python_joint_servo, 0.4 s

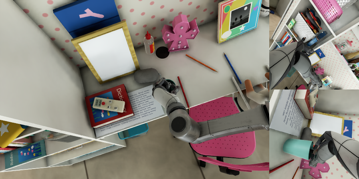R joints 21 62 -59 93 -16 -71 51, 595 -568 870, 6 -84 -54, 100 4 6, 9, tips 17 33 122, 18 68 123, 7 48 73, -11 45 65. L joints 58 35 -7 103 -100 73 -91, 587 10 1405, -17 -97 -18, -96 12 27, 104, tips 9 10 133, 25 -112 135, 7 -113 135, -11 -113 131. Torso joints 814. Camera 493 -305 1618, 27 -23 -94, -88 -46 -14
right.servo_j([0.365, 1.075, -1.029, 1.615, -0.279, -1.247, 0.892])
right.gripper.move(0.009)
right.move_thumb(0.017, 0.033, 0.122)
right.move_index(0.018, 0.068, 0.123)
right.move_middle(0.007, 0.048, 0.073)
right.move_ring(-0.011, 0.045, 0.065)
left.servo_j([1.016, 0.608, -0.123, 1.790, -1.747, 1.280, -1.589])
left.gripper.move(0.104)
left.move_thumb(0.009, 0.010, 0.133)
left.move_index(0.025, -0.112, 0.135)
left.move_middle(0.007, -0.113, 0.135)
left.move_ring(-0.011, -0.113, 0.131)
torso.move(0.814)

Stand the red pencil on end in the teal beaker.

right.servo_j([0.366, 1.076, -1.027, 1.626, -0.277, -1.257, 0.887])
right.gripper.move(0.012)
right.move_thumb(0.016, 0.032, 0.122)
right.move_index(0.017, 0.071, 0.123)
right.move_middle(0.007, 0.047, 0.079)
right.move_ring(-0.011, 0.044, 0.070)
